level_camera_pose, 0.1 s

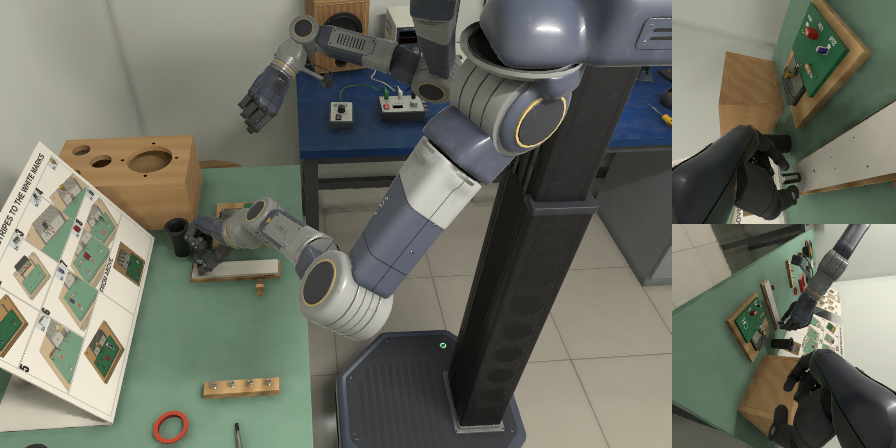R -193 708 1060, -68 73 1, -1 0 -100, 9, tips 18 30 107, 18 64 108, 7 43 74, -10 40 66, -22 39 60. L -263 820 745, -57 79 -23, 41 3 -91, 10, tips 15 -29 124, 15 -65 126, 6 -44 75, -10 -40 66, -22 -39 59. Base. Camera 855, 1 69 72, 100 -1 0
R452677515432573501499500400009t500500500i500500500m500500500r500500500l500500500 L434705436443579477541503409010t500500500i500500500m500500500r500500500l500500500 B500500500

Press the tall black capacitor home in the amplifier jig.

Rr500500499 L434705436442579477541503409008t500498500i500503500r500499500
